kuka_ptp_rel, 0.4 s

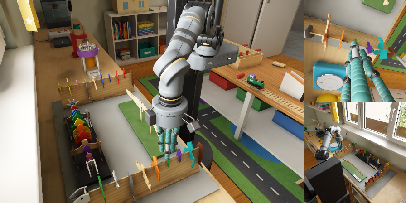R joints 33 18 56 61 -21 74 48, 493 -460 194, 0 0 -100, -87 50 0, 24. Torso joints 797. Base. Camera 898 -714 710, -74 37 -56, 44 90 0

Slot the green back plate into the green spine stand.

PTP_REL {A1 -1.12, A2 1.66, A3 2.02, A4 2.09, A5 2.15, A6 -5.59, A7 1.26}
